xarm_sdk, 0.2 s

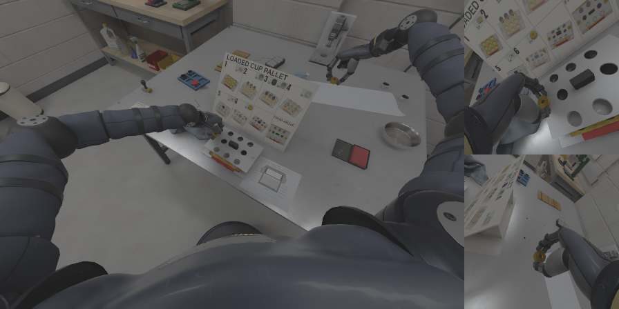R 601 -523 984, 0 0 -100, 90 43 0, 23, tips 15 28 124, 23 65 125, 7 67 125, -10 42 56, -22 41 51. L 564 -25 801, 0 0 -100, -72 70 0, 27, tips 16 -25 124, 24 -67 125, 6 -67 125, -10 -41 57, -22 -40 51. Base. Camera 117 -13 1356, 51 -10 -86, -19 -98 0
right.set_servo_cartesian([600.9, -523.3, 983.7, 179.9, 0.1, 115.8])
right.set_gripper_position(202)
right.move_thumb(15.3, 27.7, 124.4)
right.move_index(23.4, 64.6, 125.3)
right.move_middle(6.6, 66.5, 125.2)
right.move_ring(-9.8, 42.5, 56.0)
right.move_little(-21.9, 41.4, 51.1)
left.set_servo_cartesian([564.0, -25.0, 801.4, 179.9, -0.1, -134.0])
left.set_gripper_position(239)
left.move_thumb(16.0, -25.4, 124.4)
left.move_index(23.9, -67.3, 125.0)
left.move_middle(6.3, -67.4, 125.2)
left.move_ring(-9.8, -40.6, 56.6)
left.move_little(-22.1, -40.3, 51.5)
base.move(0.0, 0.0, 0.0)

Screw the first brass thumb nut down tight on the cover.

right.set_servo_cartesian([601.0, -523.1, 984.1, 179.9, 0.1, 115.8])
right.set_gripper_position(69)
right.move_thumb(15.6, 38.8, 122.1)
right.move_index(22.9, 59.2, 123.7)
right.move_middle(6.2, 61.0, 123.1)
right.move_ring(-9.9, 41.9, 56.2)
right.move_little(-21.2, 40.6, 52.0)
left.set_servo_cartesian([564.5, -25.0, 801.5, 179.9, -0.1, -111.5])
left.set_gripper_position(265)
left.move_thumb(16.0, -24.6, 124.3)
left.move_index(24.0, -68.6, 124.9)
left.move_middle(6.3, -68.7, 125.0)
left.move_ring(-9.8, -40.6, 56.5)
left.move_little(-21.7, -40.0, 51.0)
base.move(0.3, 0.0, 0.0)
